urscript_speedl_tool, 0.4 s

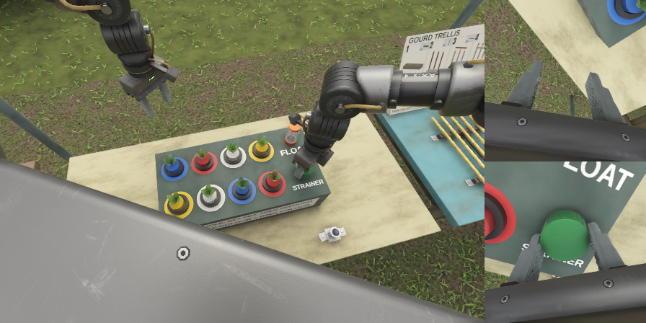R 181 594 312, 0 100 0, 68 0 74, 53. L -233 489 451, 0 100 0, -57 0 -82, 53. Base. Camera 725, 0 87 49, 100 0 0

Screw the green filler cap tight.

speedl(in_tool([-0.001, -0.001, -0.017, 0.00, 0.00, 0.00]), a=5) # right
rq_move(106) # right
speedl(in_tool([0.000, 0.000, 0.000, 0.00, 0.00, 0.00]), a=5) # left
rq_move(131) # left
set_base([0.000, 0.000, 0.000])
